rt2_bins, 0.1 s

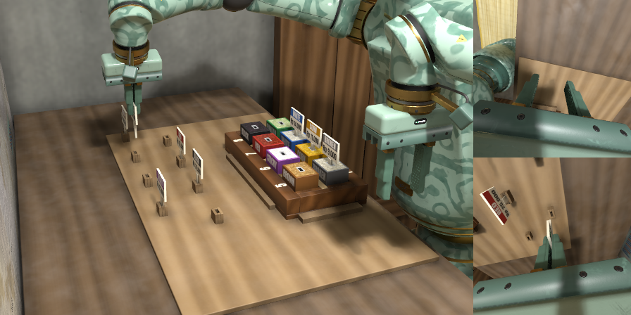R 662 -275 132, 0 -26 -97, 100 -2 0, 3. L 394 265 158, 0 1 -100, 100 -2 0, 45. Base. Camera 865 855 541, -32 -85 -42, -93 36 -1

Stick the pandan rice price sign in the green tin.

0 115 131 136 128 128 128 255 128 128 128 128 128 128 150 128 128 128
